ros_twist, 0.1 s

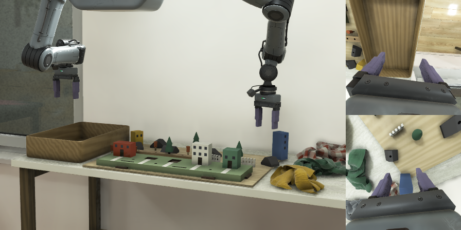R 408 -443 159, 0 0 -100, 37 93 0, 66. L 300 420 239, 0 0 -100, 11 99 0, 94. Base. Camera -1748 -959 517, 91 39 -15, 39 -92 1

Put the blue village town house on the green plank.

right_twist: {linear: {x: 0.219, y: -0.108, z: -0.015}, angular: {x: 0.00, y: -0.01, z: -0.36}}
right_gripper: {position: 0.066}
left_twist: {linear: {x: 0.000, y: 0.000, z: 0.000}, angular: {x: 0.00, y: 0.00, z: 0.00}}
left_gripper: {position: 0.094}
cmd_vel: {linear: {x: 0.000, y: 0.000}, angular: {z: 0.00}}
